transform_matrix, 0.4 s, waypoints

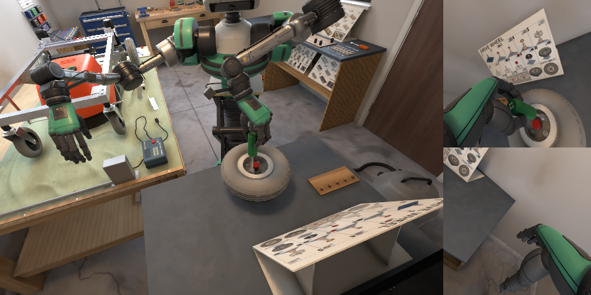R 584 -436 281, 0 0 -100, 89 46 0, 95, tips 15 -8 124, 21 102 126, 4 102 125, -12 103 122, -27 100 104. L 528 78 257, 0 -1 -100, -65 -76 0, 23, tips 15 -27 124, 24 -66 125, 6 -63 125, -10 -42 56, -22 -42 51. Base. Camera 1016 50 690, -72 -11 -69, -8 99 -7
right matrix: -0.462 0.887 0.001 0.584 0.887 0.462 0.003 -0.436 0.002 0.003 -1.000 0.281; gripper: 0.095; thumb: 0.015 -0.008 0.124; index: 0.021 0.102 0.126; middle: 0.004 0.102 0.125; ring: -0.012 0.103 0.122; little: -0.027 0.100 0.104
left matrix: 0.763 -0.647 0.004 0.528 -0.647 -0.763 -0.009 0.078 0.009 0.005 -1.000 0.257; gripper: 0.023; thumb: 0.015 -0.027 0.124; index: 0.024 -0.066 0.125; middle: 0.006 -0.063 0.125; ring: -0.010 -0.042 0.056; little: -0.022 -0.042 0.051
base: 0.000 0.000 0.000

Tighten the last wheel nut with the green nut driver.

right matrix: -0.462 0.887 0.002 0.584 0.887 0.462 0.003 -0.436 0.002 0.003 -1.000 0.281; thumb: 0.015 -0.009 0.124; index: 0.021 0.102 0.125; little: -0.028 0.102 0.104
left matrix: 0.161 -0.987 0.005 0.529 -0.987 -0.161 -0.007 0.080 0.008 -0.004 -1.000 0.259; gripper: 0.008; thumb: 0.016 -0.047 0.118; index: 0.023 -0.055 0.122; middle: 0.005 -0.054 0.121; ring: -0.011 -0.043 0.056
